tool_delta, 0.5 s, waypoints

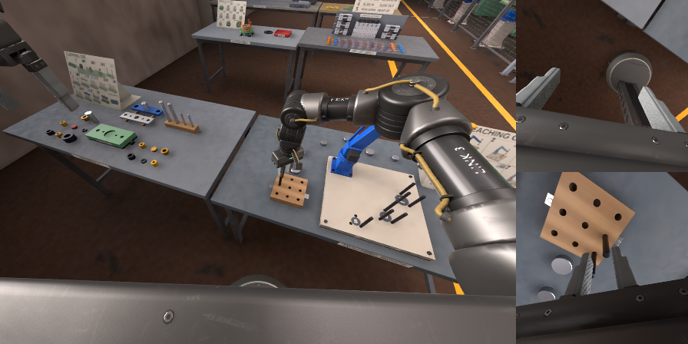R 109 558 431, 0 100 0, -90 0 -43, 28. L -423 183 308, 0 100 0, 100 0 -3, 110. Base. Head 2 52. Camera 674, 0 79 61, 100 0 0

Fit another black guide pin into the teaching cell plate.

R490505546501499499500 L500501500 B500500500
